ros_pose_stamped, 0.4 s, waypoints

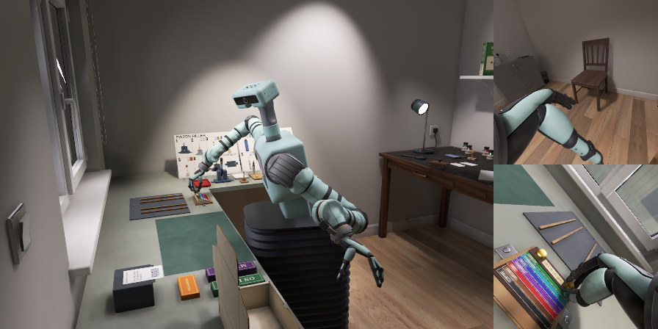R 424 -444 44, -1 -1 -100, 96 28 -2, 9, tips 13 28 104, 21 50 106, 5 50 105. L -48 629 115, 23 52 -82, 91 -42 -2, 81, tips 13 10 103, 18 -89 104, 3 -90 105. Base. Camera 316 1463 649, -9 -97 -24, -100 9 -2
right_pose: {position: {x: 0.4240, y: -0.4440, z: 0.0440}, orientation: {x: -0.601, y: -0.799, z: 0.008, w: 0.002}}
right_gripper: {position: 0.0091}
right_thumb: {thumb_x: 0.0132, thumb_y: 0.0282, thumb_z: 0.1044}
right_index: {index_x: 0.0205, index_y: 0.0496, index_z: 0.1061}
right_middle: {middle_x: 0.0048, middle_y: 0.0502, middle_z: 0.1051}
left_pose: {position: {x: -0.0476, y: 0.6287, z: 0.1153}, orientation: {x: -0.807, y: -0.510, z: -0.246, w: 0.168}}
left_gripper: {position: 0.0806}
left_thumb: {thumb_x: 0.0127, thumb_y: 0.0103, thumb_z: 0.1033}
left_index: {index_x: 0.0178, index_y: -0.0890, index_z: 0.1043}
left_middle: {middle_x: 0.0034, middle_y: -0.0895, middle_z: 0.1052}
base: {forward: 0.0000, left: 0.0000, turn_left: 0.000}

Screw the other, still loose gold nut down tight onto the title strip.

right_pose: {position: {x: 0.4236, y: -0.4436, z: 0.0434}, orientation: {x: -0.793, y: -0.610, z: 0.005, w: 0.001}}
right_gripper: {position: 0.0000}
right_thumb: {thumb_x: 0.0142, thumb_y: 0.0378, thumb_z: 0.1013}
right_index: {index_x: 0.0186, index_y: 0.0413, index_z: 0.1034}
right_middle: {middle_x: 0.0047, middle_y: 0.0439, middle_z: 0.1024}
left_pose: {position: {x: -0.0477, y: 0.6277, z: 0.1162}, orientation: {x: -0.807, y: -0.510, z: -0.247, w: 0.169}}
left_thumb: {thumb_x: 0.0127, thumb_y: 0.0102, thumb_z: 0.1033}
left_middle: {middle_x: 0.0034, middle_y: -0.0894, middle_z: 0.1053}
